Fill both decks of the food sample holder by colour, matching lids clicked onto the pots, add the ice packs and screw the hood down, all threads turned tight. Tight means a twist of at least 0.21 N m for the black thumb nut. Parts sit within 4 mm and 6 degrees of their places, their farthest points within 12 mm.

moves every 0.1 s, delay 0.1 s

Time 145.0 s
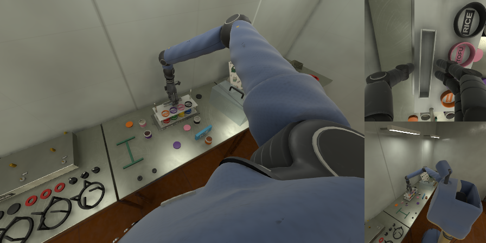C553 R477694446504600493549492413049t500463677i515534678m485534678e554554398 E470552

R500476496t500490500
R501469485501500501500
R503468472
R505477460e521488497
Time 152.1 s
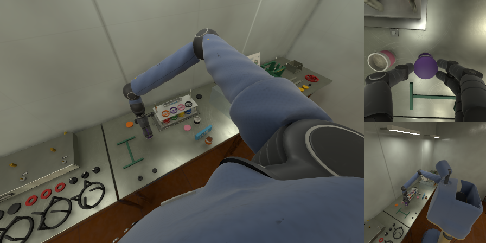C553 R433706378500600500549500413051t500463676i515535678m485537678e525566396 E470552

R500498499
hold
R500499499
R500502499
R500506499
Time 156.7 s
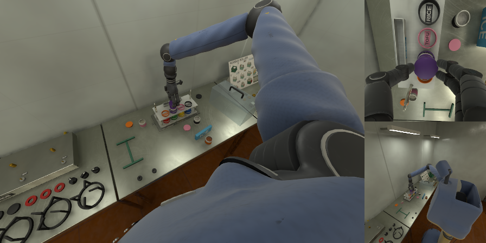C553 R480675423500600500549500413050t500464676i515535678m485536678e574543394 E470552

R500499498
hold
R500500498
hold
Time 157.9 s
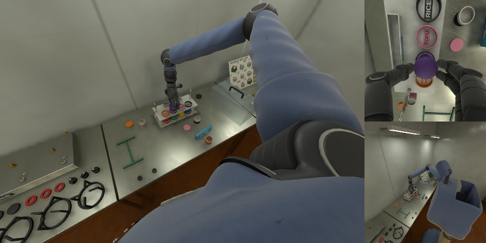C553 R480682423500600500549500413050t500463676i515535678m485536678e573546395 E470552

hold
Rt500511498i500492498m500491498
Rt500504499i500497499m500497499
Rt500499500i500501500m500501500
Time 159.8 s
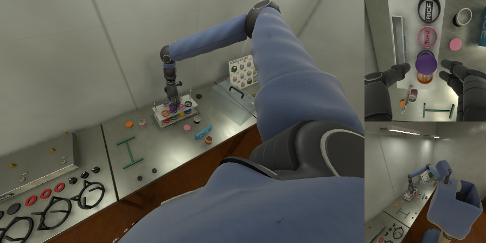C553 R479676423500600500549500413069t500453676i515545678m485545678e574544395 E470552

R460496492e463499506
R451506491
R448512491
R449514490
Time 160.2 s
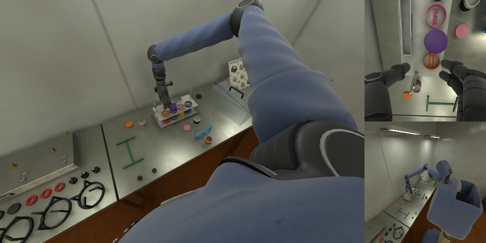C553 R461676420500600500549499413069t500453676i515545678m485545678e559543397 E470552

R450515489
R450516489e451515500
R451518490e448515497
R450518490
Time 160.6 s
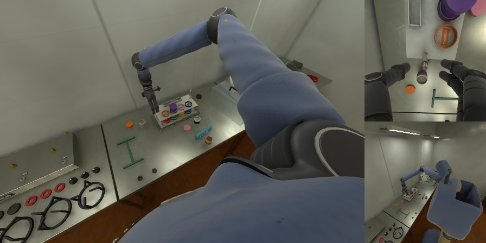C553 R440684416500600499549499413069t500453676i515545678m485545678e538550398 E470552

R450520490
R452520491
R452521490
R452521490
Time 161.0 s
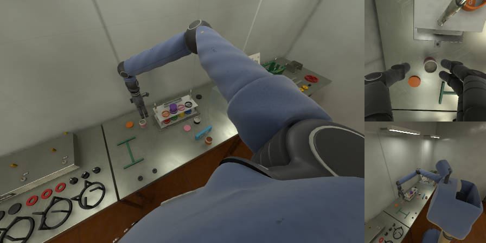C553 R419694412501600499549499413069t500453676i515545678m485545678e517558395 E470552

R452523490
R454524491
R457527491
R462528492
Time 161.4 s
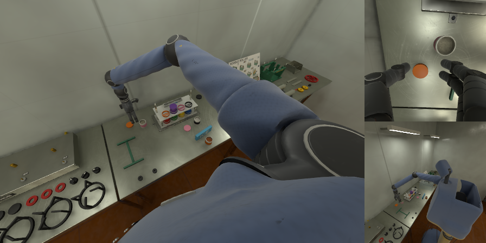C553 R401703409501600499549499413069t500453676i515545678m485545678e495568387 E470552

R474525495
R486520497
R495510499
hold
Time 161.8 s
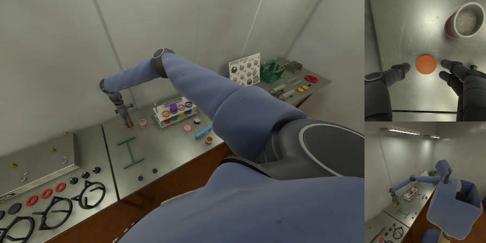C553 R389715407501600499549499413069t500453676i515545678m485545678e482578380 E470552

hold
hold
R500506498
R500513498t500501500i500499500
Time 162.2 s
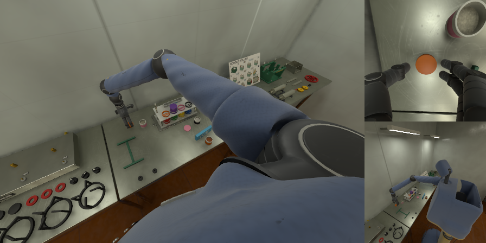C553 R388716407500600500549500413069t500453676i515545678m485545678e481579379 E470552

R500514498t500504500i500497500m500497500
R500510499t500501500i500499500m500499500
Rt500505500i500496500m500496500
Rt500499500i500499500m500499500
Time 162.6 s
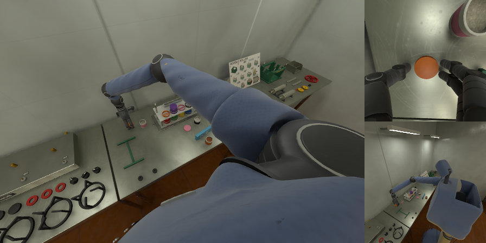C553 R388721407500600500549500413066t500455676i515544678m485544678e480583378 E470552

Rt500499500i500501500
R500500499i500501500m500501500
Rt500504500i500496500m500496500
R500499498t500505500i500495500m500495500
hold
Rt500505500i500495500m500495500
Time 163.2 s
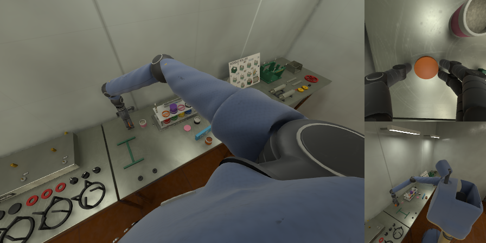C553 R388721407500600500549500413063t500457676i515542678m485542678e480583378 E470552

Rt500505500i500495500m500495500
R500499499t500505500i500495500
Rt500499500i500495500m500501500
Rt500502500i500499500m500498500
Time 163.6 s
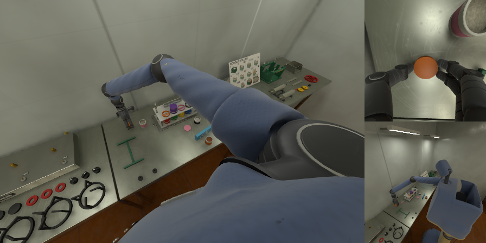C553 R388721407500600500549500413053t500462677i515537678m485537678e480583378 E470552

Rt500506498i500497499m500496499
Rt500510498i500496499m500494499
Rt500509498i500495499
R500497499i500494499m500494499
R501486498
R503473498
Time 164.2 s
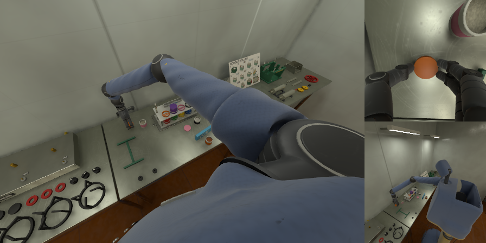C553 R388721407500600500549500413051t500463676i515536678m485537678e480583378 E470552

R512461496
R523456492
R535459490
R543467487
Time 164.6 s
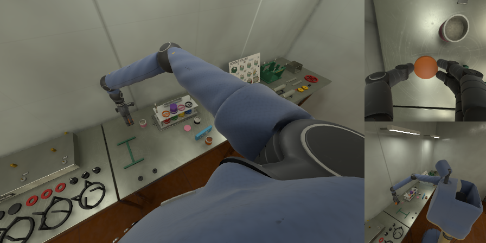C553 R394707406500600501549501413051t500463676i515536678m485537678e490572385 E470552

R547475486e545481518
R551480486e546483516
R552484485
R552486484
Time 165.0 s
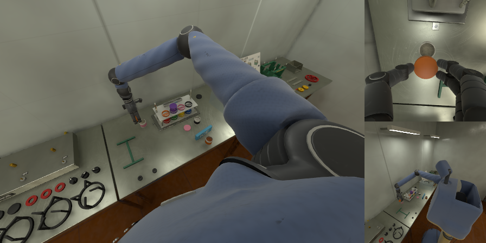C553 R413694401499600501549501413051t500463676i515536678m485537678e512561393 E470552

R554489485
R554492485
R554494484e549495504
R554494484e549494502
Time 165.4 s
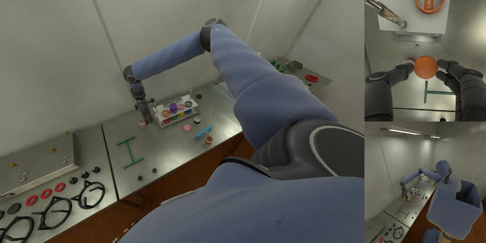C553 R436690395499600501549501413051t500463676i515536678m485537678e535557398 E470552

R554495485e549495501
R554497485
R554497484
R554497484
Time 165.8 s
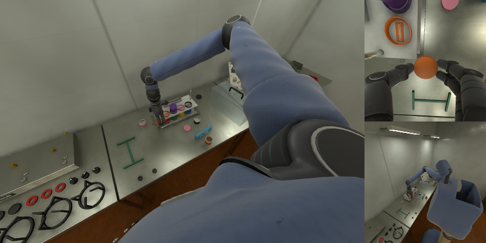C553 R460689389499600501549501413051t500463676i515536678m485537678e557555398 E470552

R554498485
R553499485e550499490
R553499484e551498487
R553500485e552500485
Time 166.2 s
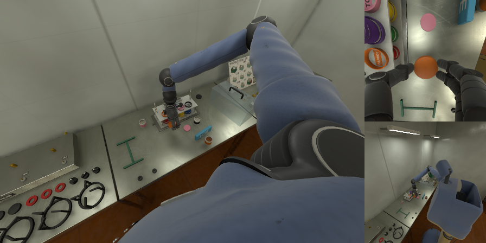C553 R483689383499600500549501413051t500463676i515536678m485537678e579555394 E470552

R554501485e555503482
R555502485e556503479
R554502484e556503476
R553503484e556504473
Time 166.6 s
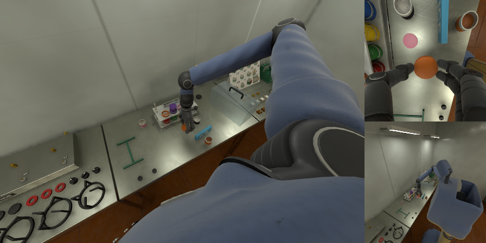C553 R507690377500600500549500413051t500463676i515536678m485537678e603555386 E470552

R553505484e554506468
R553506485e554506465
R552509485e551506463
R547511486e546507464
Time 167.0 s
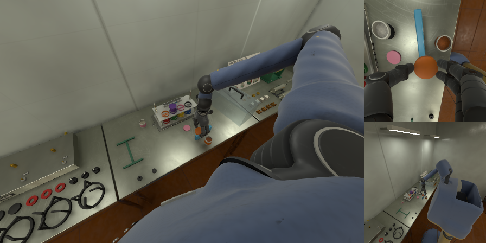C553 R530692371500600500549500413051t500463676i515536678m485537678e626557373 E470552

R535514489e533511471
R521513494500500499500e521513481
R509508497
hold
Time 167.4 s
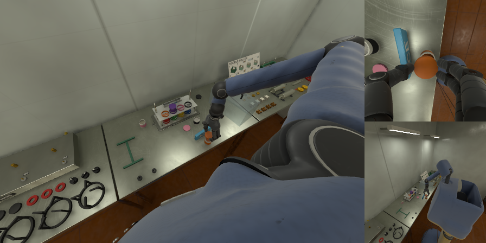C553 R545698368500600500549500413051t500463676i515536678m485537678e640561362 E470552

hold
hold
R499506497
R499514497
